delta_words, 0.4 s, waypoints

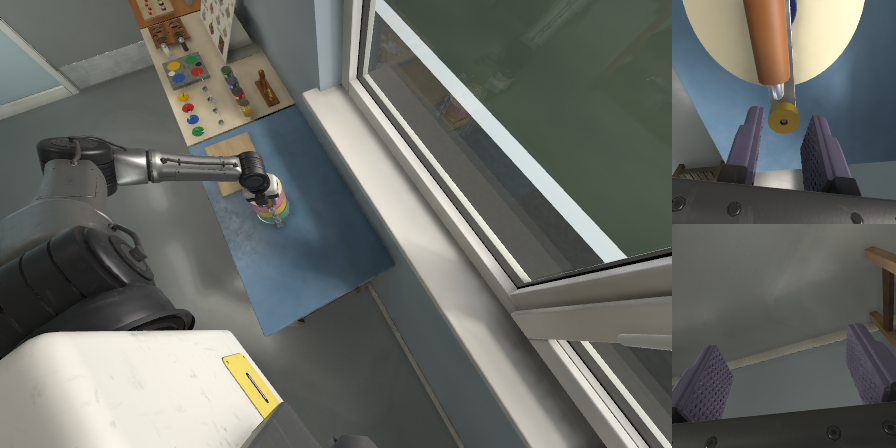R -248 836 -445, 0 100 0, -32 0 95, 94. L -222 779 385, 0 100 0, 99 0 17, 33. Base. Head 46 69. Camera 1002, 0 93 36, 100 0 0

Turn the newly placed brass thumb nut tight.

R right 0 L right 0 ccw 51
